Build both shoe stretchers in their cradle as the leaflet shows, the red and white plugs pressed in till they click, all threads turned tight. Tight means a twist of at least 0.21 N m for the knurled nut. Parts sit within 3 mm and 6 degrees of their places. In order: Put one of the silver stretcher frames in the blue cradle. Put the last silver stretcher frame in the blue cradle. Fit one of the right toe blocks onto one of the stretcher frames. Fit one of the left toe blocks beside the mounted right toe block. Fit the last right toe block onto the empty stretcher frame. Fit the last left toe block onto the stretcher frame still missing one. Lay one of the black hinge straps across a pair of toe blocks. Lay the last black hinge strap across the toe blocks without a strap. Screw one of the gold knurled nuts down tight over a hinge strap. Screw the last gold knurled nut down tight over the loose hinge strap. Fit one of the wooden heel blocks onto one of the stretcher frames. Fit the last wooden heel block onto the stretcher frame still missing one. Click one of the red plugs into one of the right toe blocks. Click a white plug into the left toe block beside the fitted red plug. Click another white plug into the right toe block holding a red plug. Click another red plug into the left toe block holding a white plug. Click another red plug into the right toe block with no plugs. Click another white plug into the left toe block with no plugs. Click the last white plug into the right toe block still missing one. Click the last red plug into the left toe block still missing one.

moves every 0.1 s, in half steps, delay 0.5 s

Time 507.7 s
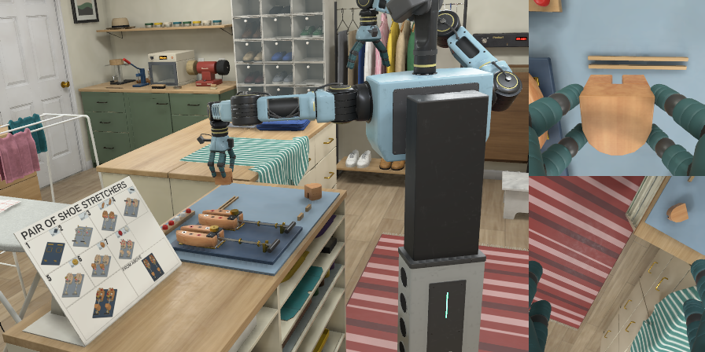C518 R594558730500600500400500491112t519434631i519566631m481566631r481434631e649531688 L458643702499600500538500592048t519532631i519468631m481471631r481530631e489575639

R479496552500502502500 B490500500
R493480541
R496478528503502504500 L502496502
R494494515500500502500 L502500502
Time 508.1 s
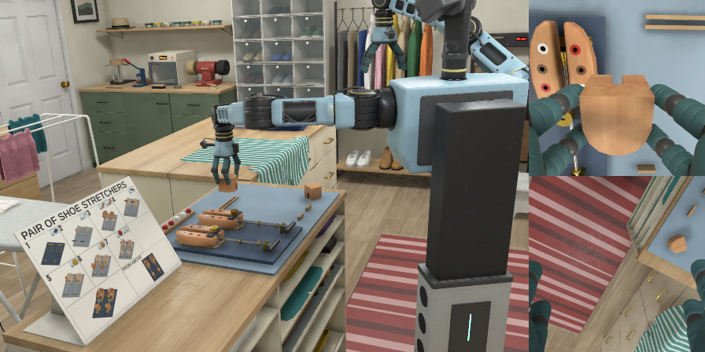C518 R595559706501600500400501490112t519434631i519566631m481566631r481434631e644536668 L459643681500600501538499592048t519532631i519468631m481471631r481530631e492575623

L494500497
hold
hold
R493494521500500500500
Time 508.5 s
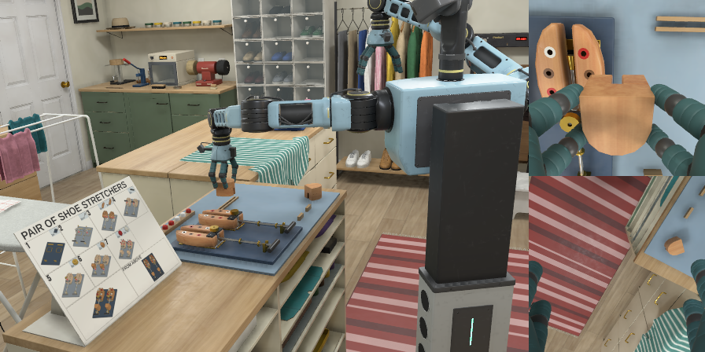C518 R596560710499600500400499491112t519434631i519566631m481566631r481434631e643538666 L460643683500600500538501593048t519532631i519468631m481471631r481530631e493575622

hold
hold
hold
R490492517
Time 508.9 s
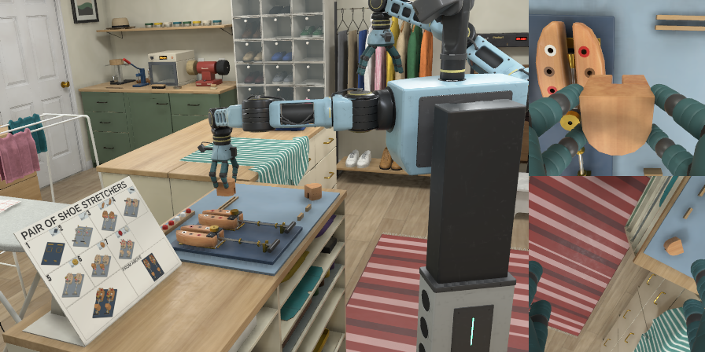C518 R594560709499600500400499491112t519434631i519566631m481566631r481434631e643537666 L459643681500600500538500593048t519532631i519468631m481471631r481530631e493575621

hold
R492496515
R494496515 L499502506
hold
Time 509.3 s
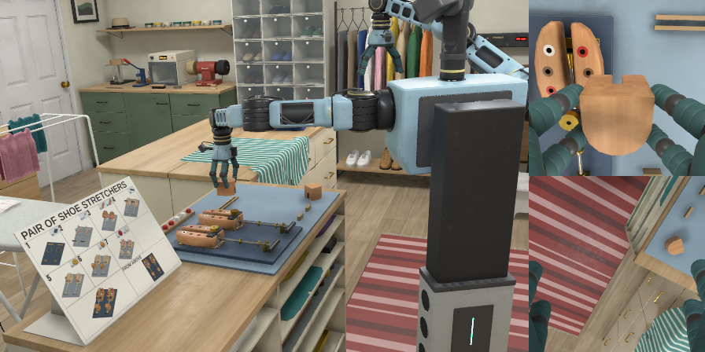C518 R595560709499600500400499491112t519434631i519566631m481566631r481434631e644537666 L459643682500600500538500593048t519532631i519468631m481471631r481530631e493575621

hold
hold
hold
B501500500
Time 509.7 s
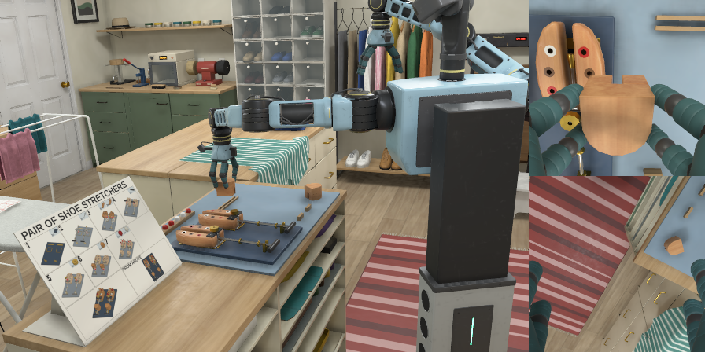C518 R595560709499600500400499491112t519434631i519566631m481566631r481434631e644537666 L459643682500600500538500593048t519532631i519468631m481471631r481530631e493575621

B503500500
B505500500
B505500500
R494496517 L499504508 B500500500
R494496515 L506504497
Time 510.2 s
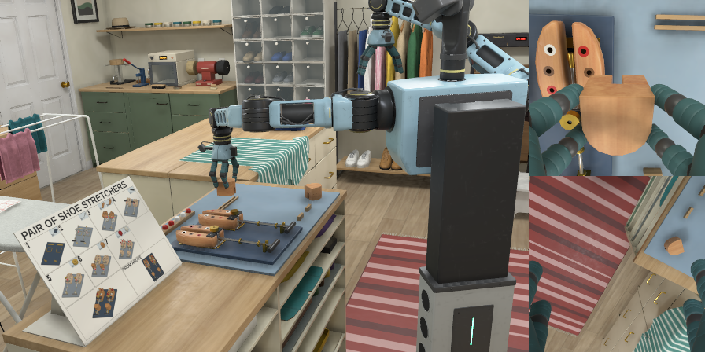C518 R595560709499600501400499491112t519434631i519566631m481566631r481434631e644536666 L459643682500600500538500593048t519532631i519468631m481471631r481530631e493575621

L519506480
L542512455
L571524433500502500500
L596528412
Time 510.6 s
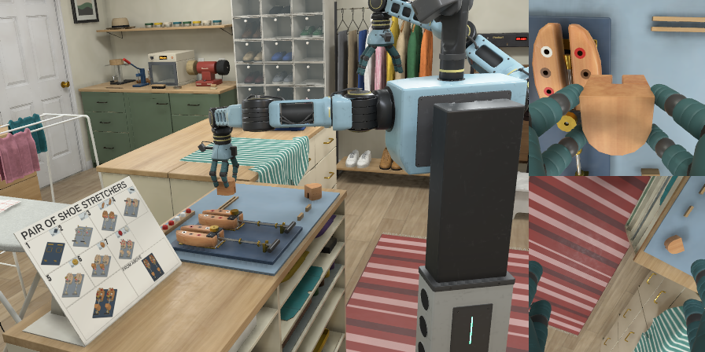C518 R595560711499600500400499491112t519434631i519566631m481566631r481434631e644536667 L459643684500600500538500593048t519532631i519468631m481471631r481530631e492575622

L611524396
L616518386498502498500
L618514385e533486331
L604522399e540490354
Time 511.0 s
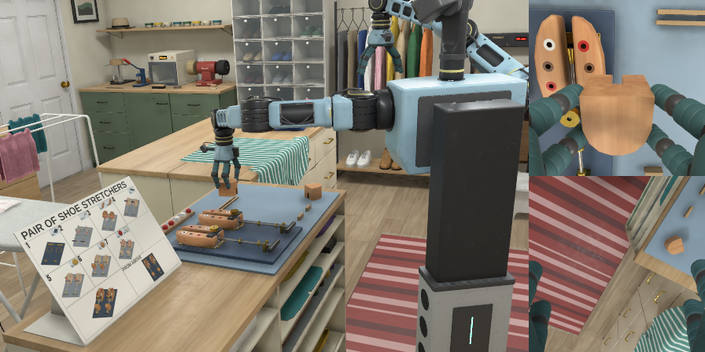C518 R595560709499600501400499491112t519434631i519566631m481566631r481434631e645536667 L463644679499600500538500593048t519532631i519468631m481471631r481530631e491575614

L583536424
L554544455
L529544478
L511534493498502498500
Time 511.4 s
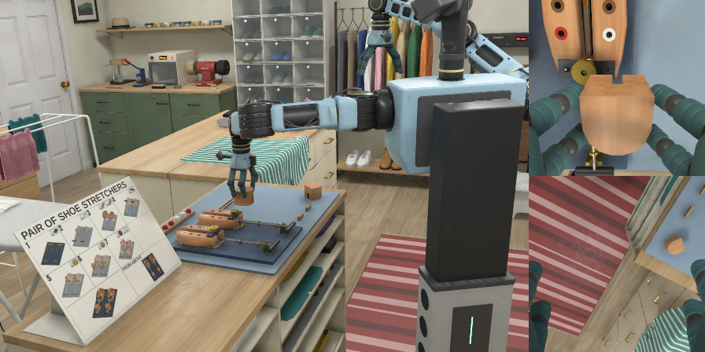C518 R595560710499600500400499491112t519434631i519566631m481566631r481434631e645536667 L479648663498600501539500592048t519532631i519468631m481471631r481530631e492574594

hold
hold
hold
Lt499488498i500522494
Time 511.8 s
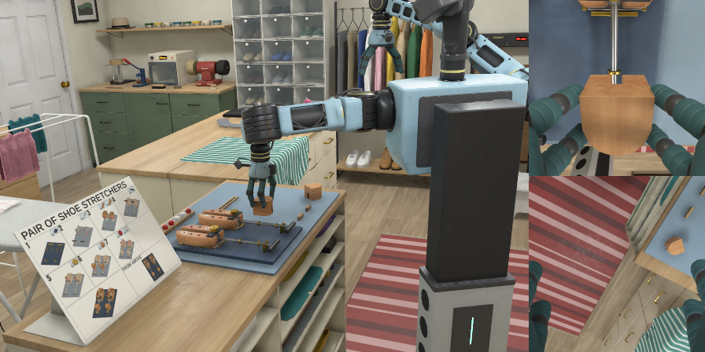C518 R595560710499600500400499491112t519434631i519566631m481566631r481434631e645537667 L492652651499600500539500592048t519532631i519468631m481471631r481530631e495573585

hold
hold
hold
hold
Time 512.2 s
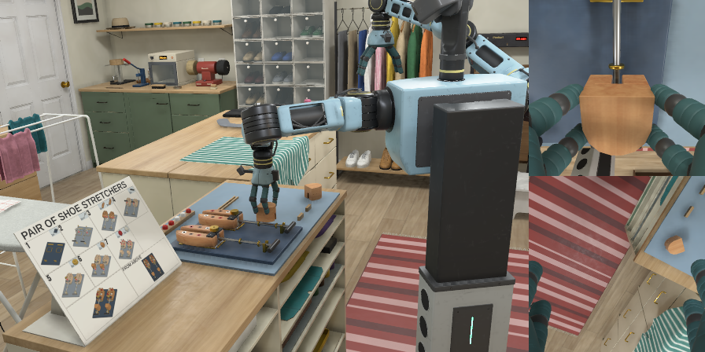C518 R595560710499600501400499491112t519434631i519566631m481566631r481434631e645536667 L493655650499600500540500592048t519532631i519468631m481471631r481530631e495573586

L499504506
L499506508
hold
L499504508
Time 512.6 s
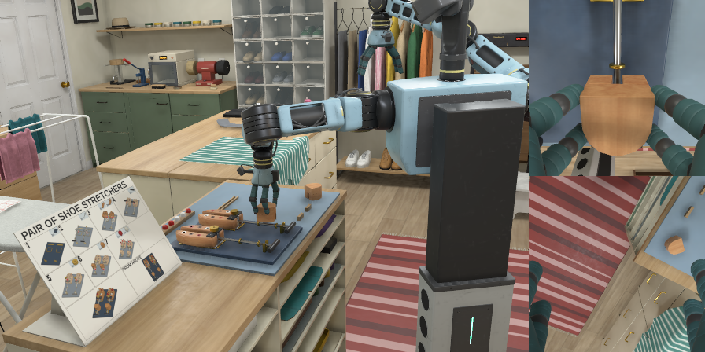C518 R595560710499600500400499491112t519434631i519566631m481566631r481434631e645536667 L493655650500600500540500592048t518532631i519468631m481471631r481530631e495573586

hold
hold
hold
L502504500503498506500
L503506496507496511500
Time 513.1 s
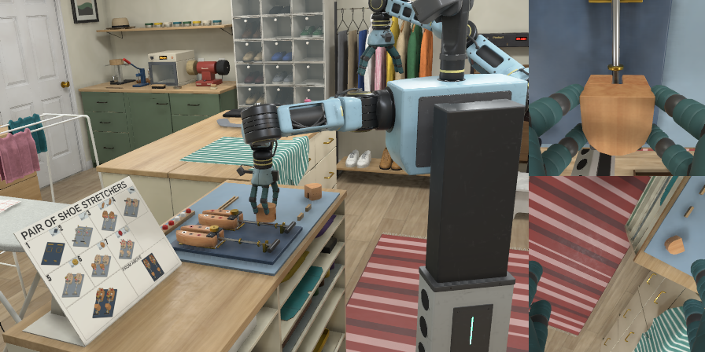C518 R595560710499600500400499491112t519434631i519566631m481566631r481434631e645536667 L493656651500600500540500592048t518532631i519468631m481471631r481530631e494573586

L505508495508498517500
L506510497508498517500
L508512501506500515500
L506514503
L504516503
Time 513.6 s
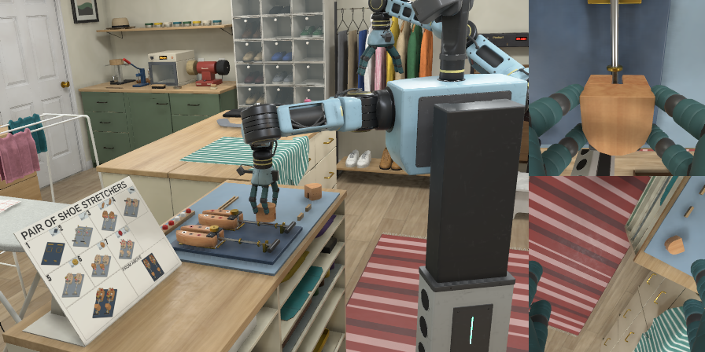C518 R595560710499600500400499491112t519434631i519566631m481566631r481434631e645536667 L493656650497600501539500592048t518532631i519468631m481471631r481530631e495573586

L504516503500500498500
L499516504497500492500
L495516505494500483500
L493518507492500481500
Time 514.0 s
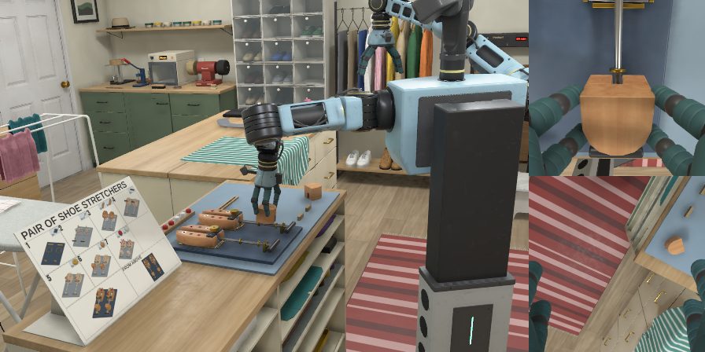C518 R595560710499600501400499491112t519434631i519566631m481566631r481434631e645537667 L493657650489599505539500592048t518532631i519468631m481471631r481530631e495573584

L491518507492500483500
L493514505493500489500
hold
hold
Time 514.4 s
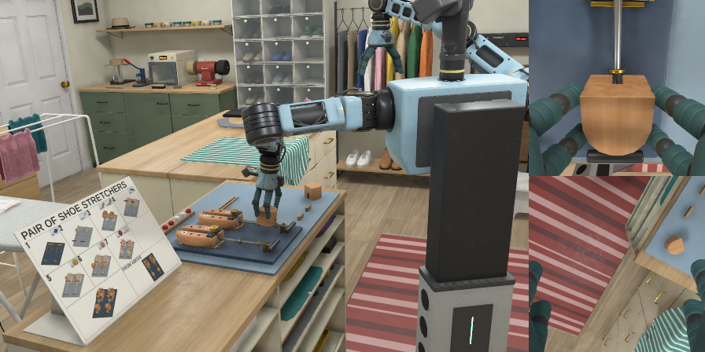C518 R595560710499600501400499491112t519434631i519566631m481566631r481434631e645536667 L494659650492600504539500592048t518532631i519468631m481471631r481530631e495573585

hold
hold
R492494517
hold
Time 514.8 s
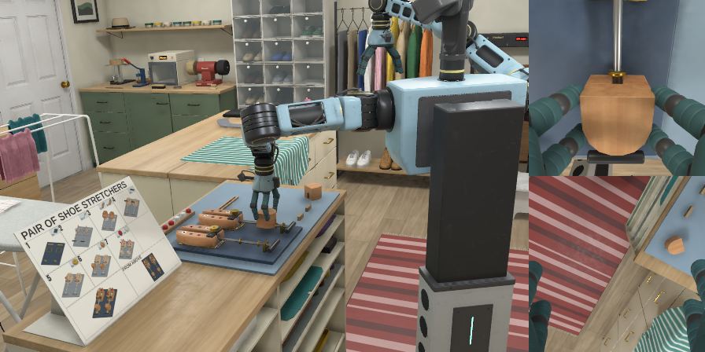C518 R595560710499600500400499491112t519434631i519566631m481566631r481434631e645536667 L493661650499600500539500592048t518532631i519468631m481471631r481530631e494573588

hold
L501514504
L501522504
L501528504
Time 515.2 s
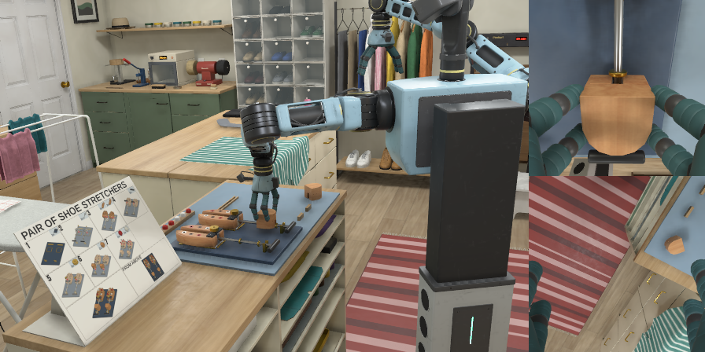C518 R595560710499600500400499491112t519434631i519566631m481566631r481434631e645536667 L493661650500600500539500592048t518532631i519468631m481471631r481530631e494573588

L499526504t500491499i500516496m500514497r500486497
L500520502t500497500i500506499m500505499r500495499
L500512502t500501500i500499500m500499500r500501500
Lt500503500i500497500m500497500r500503500
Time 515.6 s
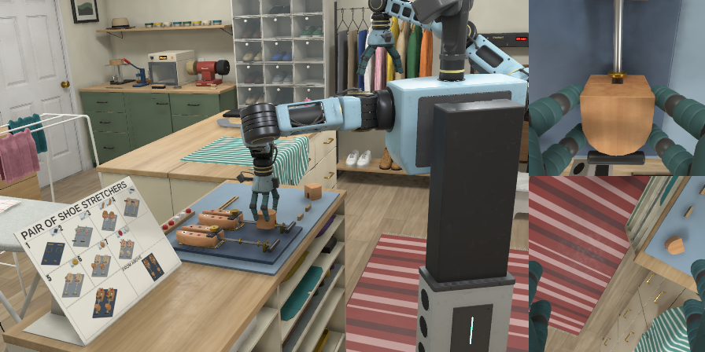C518 R595560710499600500400499491112t519434631i519566631m481566631r481434631e645537667 L493663650500600500539500592048t518532631i519468631m481471631r481530631e494574589

Lt500505500i500495500m500495500r500505500
Lt500505500i500495500m500492500r500507500
Lt500502500i500497500m500494500
Lr500503500
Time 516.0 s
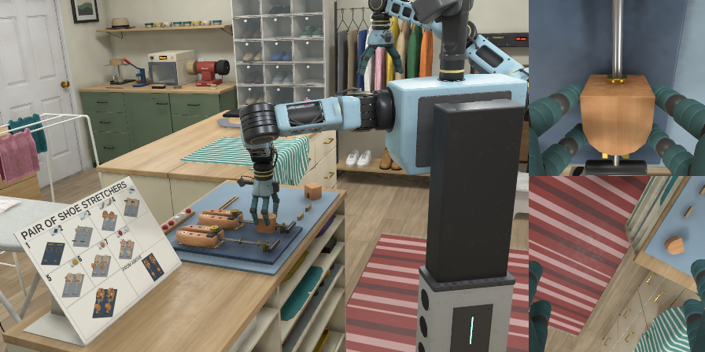C518 R595560710499600500400499491112t519434631i519566631m481566631r481434631e645537667 L493665650500600500539500592051t519534631i519466631m481469631r481531631e493574590

hold
hold
L500500502
L500490502e516494444
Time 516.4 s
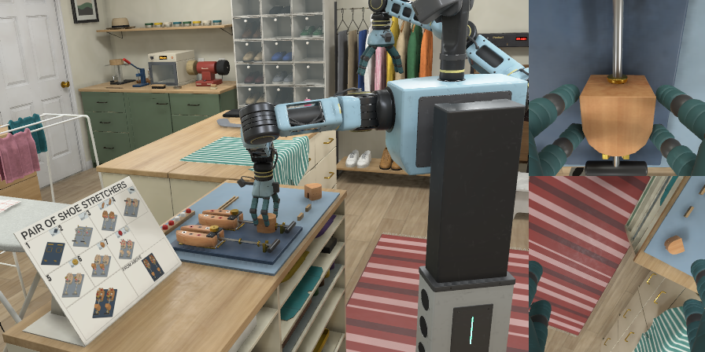C518 R595560710499600500400499491112t519434631i519566631m481566631r481434631e645537667 L493665650500600500539500592060t519539631i519462631m481463631r481537631e493574590

L500478502e520494438
L499464504
L501456506t500501500i500499500m500499500r500501500
L510464519500496500500
L521478539500488500500
L540494576498476500500
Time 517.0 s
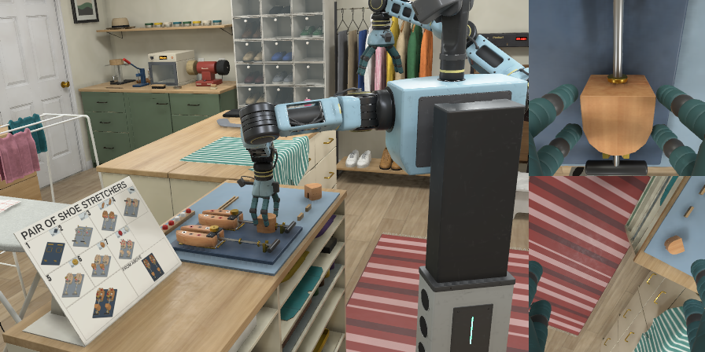C518 R595560710499600500400499491112t519434631i519566631m481566631r481434631e645537667 L493664650500600500539500592060t519538631i519462631m481462631r481538631e494574589

L560500611498464500500
L575504637500456498500
L583504650500454498500
L587502653500452500500
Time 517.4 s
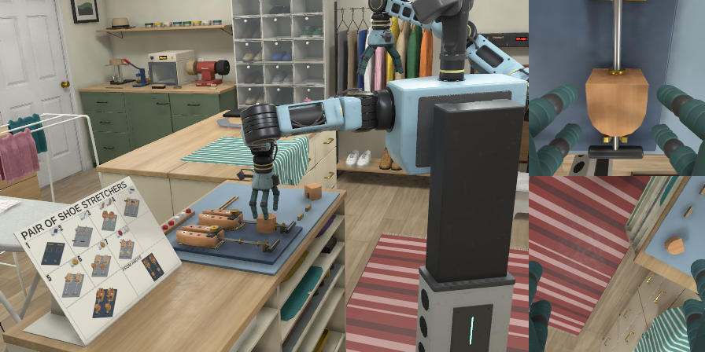C518 R595560710499600501400499491112t519434631i519566631m481566631r481434631e645537667 L493658651499600501538500593061t519539631i519462631m481462631r481538631e494574588

L586502655500452500500e511504616
L588502655502450500500
L586502657502450500500
L586502657502450500500
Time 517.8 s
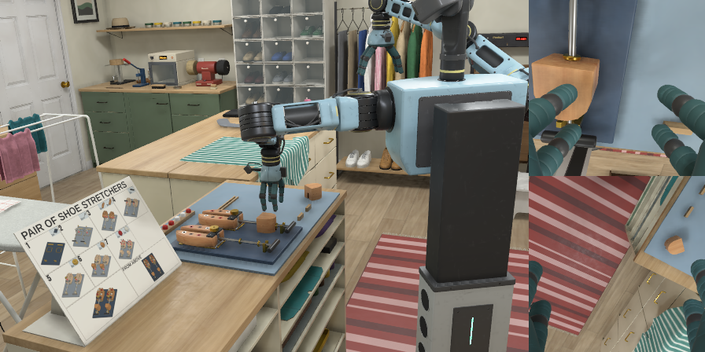C518 R595560710499600501400499491112t519434631i519566631m481566631r481434631e644537667 L504657670500600500517500599061t519539631i519462631m481462631r481538631e491576607

L586504659502452500500
L586504659502452500500
L582504656502452500500
L567508632502460502500
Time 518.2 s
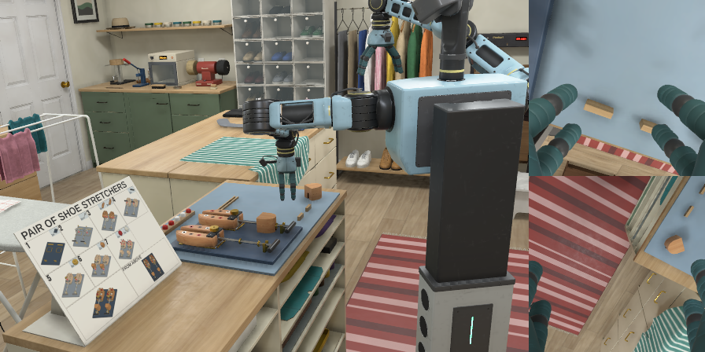C518 R595560710499600501400499491112t519434631i519566631m481566631r481434631e645536667 L517657693500600499491501600061t519539631i519462631m481462631r481538631e495578632

L545512601504468503500
L520520565
L501526540
L491522523502494502500
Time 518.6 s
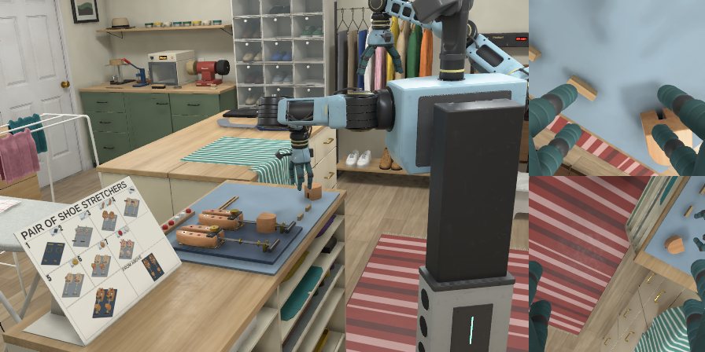C518 R595560710499600501400499491112t519434631i519566631m481566631r481434631e645536667 L530657717501600499465501594061t519539631i519462631m481462631r481538631e509581654

hold
hold
L496506514
hold
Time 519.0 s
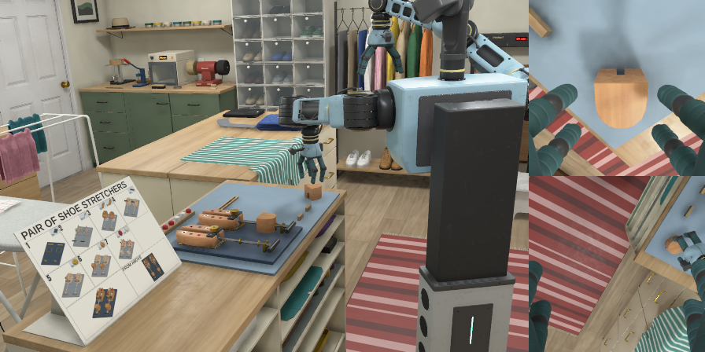C518 R595560710499600501400499491112t519434631i519566631m481566631r481434631e645536667 L536659728501600500454500589061t519539631i519462631m481462631r481538631e520584663

hold
hold
hold
L501506510
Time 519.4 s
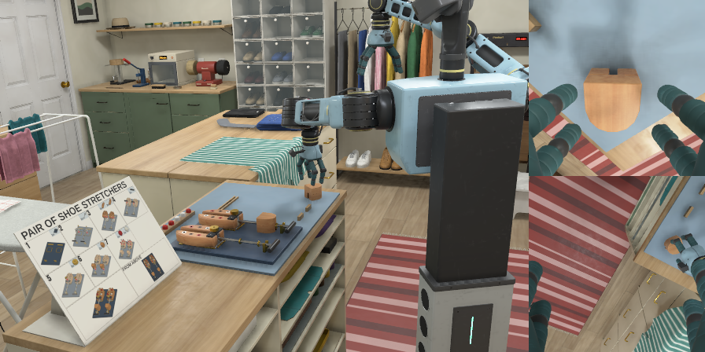C518 R595560710499600501400499491112t519434631i519566631m481566631r481434631e645536667 L536660729500600500453500588061t519539631i519462631m481462631r481538631e521585663

L505506509
hold
L503504508
hold
L501504510
hold
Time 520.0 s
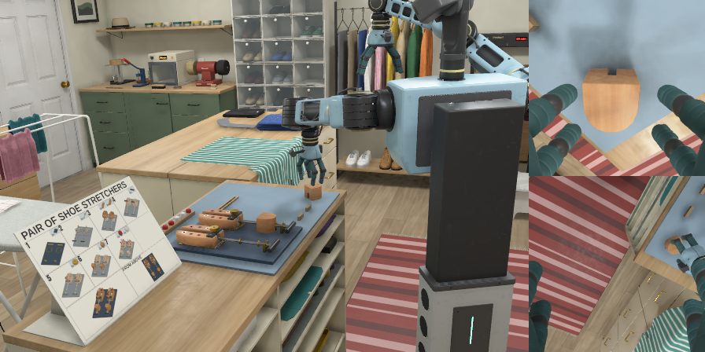C518 R595560710499600500400499491112t519434631i519566631m481566631r481434631e645536667 L536660729500600501452499588061t519539631i519462631m481462631r481538631e521585663

hold
L503512510500502500500
L505518509
L503526508
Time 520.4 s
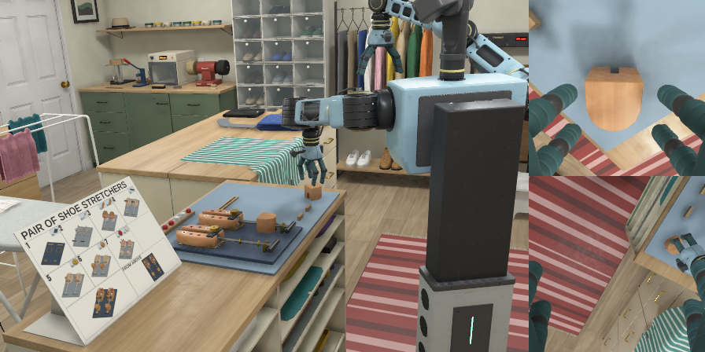C518 R595560710499600500400499491112t519434631i519566631m481566631r481434631e645536667 L537660728500600501452499588061t519539631i519462631m481462631r481538631e521585663

L501528508
L499532510
L498536512e472490482
L496534514
L494530513t500494500i500506500m500505500r500495500
L494524513t500489500i500510500
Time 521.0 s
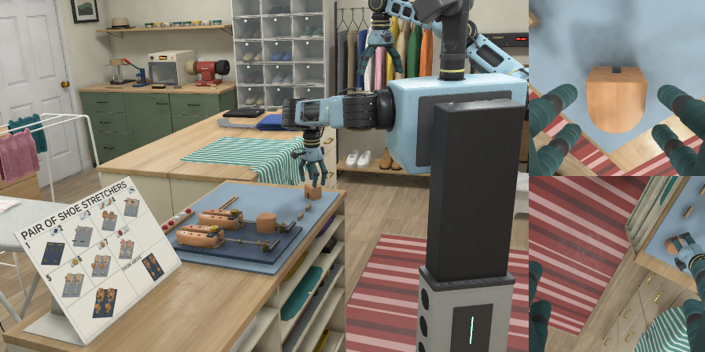C518 R595560710499600500400499491112t519434631i519566631m481566631r481434631e645536667 L537663728500600501453499588061t519539631i519462631m481462631r481538631e521586663

Lt500495500i500505500m500505500r500495500
L494512513t500501500i500500501m500505500r500495500
Li500499500m500505500r500495500
Lm500505500r500495500
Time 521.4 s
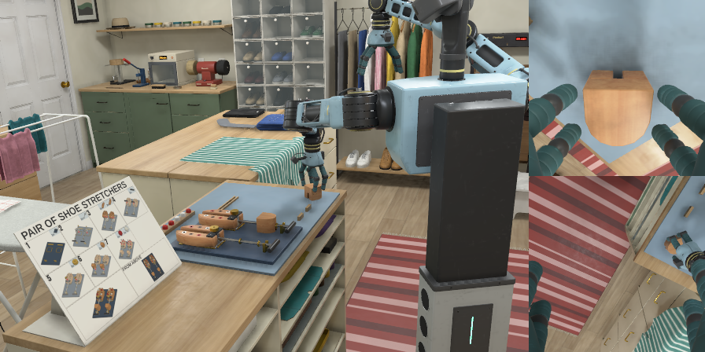C518 R595560710499600500400499491112t519434631i519566631m481566631r481434631e645536667 L538668728500600501454500589055t519536631i519464631m481463631r481536631e523588664

Lt500496500i500505499
Lt500491499i500514498m500511498r500489498
Lt500486498i500521496m500518496r500482496
L496504512t500487497i500521495m500519495r500481495
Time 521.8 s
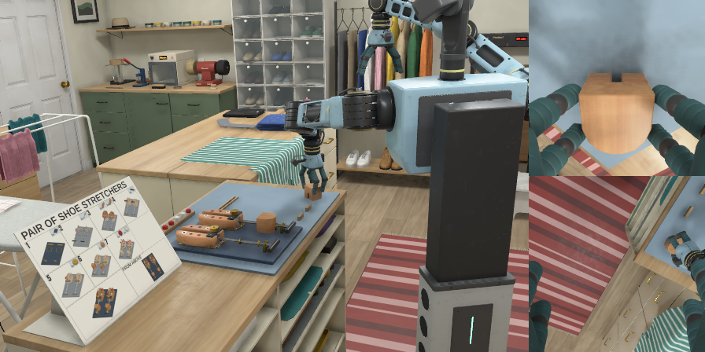C518 R595560710499600501400499491112t519434631i519566631m481566631r481434631e645536667 L537669728500600501453499588053t519535631i519465631m481469631r481531631e523588664

L496494512
L498480512498500502500
L499458510
L501438506498502500500
L495416491498506500500
L484404470498510500500
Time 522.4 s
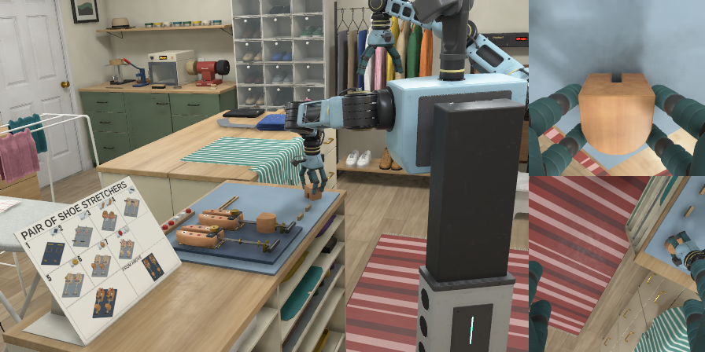C518 R595560710499600500400499491112t519434631i519566631m481566631r481434631e645536667 L537668728500600501453499588048t519532631i519467631m481471631r481529631e523588664

L459424428498518500500
L438454387498528500500
L422482359498534498500
L416496344498538498500
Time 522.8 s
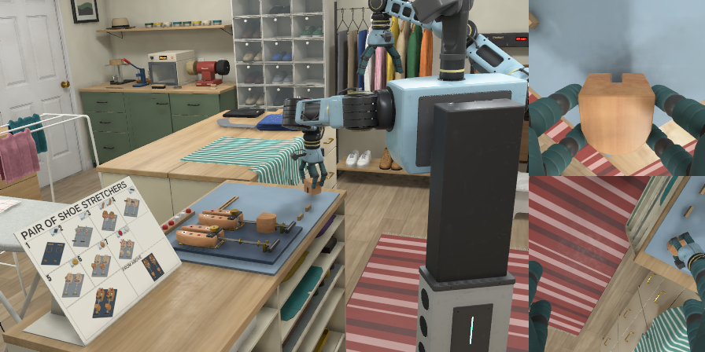C518 R595560710499600500400499491112t519434631i519566631m481566631r481434631e645536667 L537660728500600500454500589048t519532631i519467631m481471631r481529631e520584663

L414500339498538498500
L417504338496538497500
L417504338496538499500
L417504338496538499500
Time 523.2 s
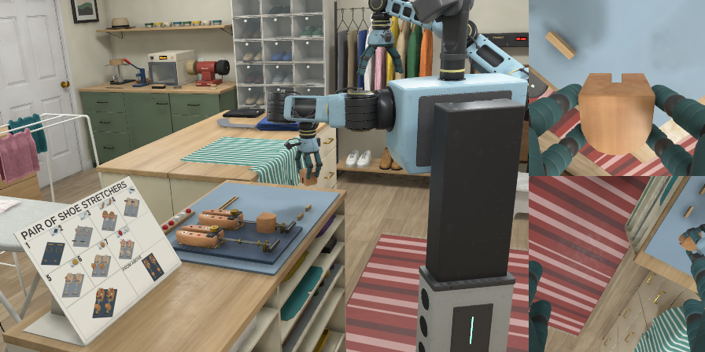C518 R595560710499600500400499491112t519434631i519566631m481566631r481434631e645536667 L528650710500600501467499594048t519532631i519467631m481471631r481529631e505578649

L415502337498538500500
L413502337498538500500e519492268
Re527458481 L413502337498540500500e542492272
L415504337498540500500e563490280
